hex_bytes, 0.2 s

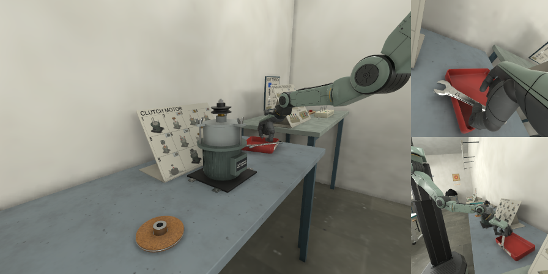R 307 276 997, -7 99 8, -21 -9 97, 18, tips 22 29 129, 23 81 131, 8 52 88, -13 49 78. Base. Camera 337, -1 24 97, 100 4 0

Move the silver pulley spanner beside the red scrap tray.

8018077BD800800800DC58008108008008008008008008008017F280E800800800
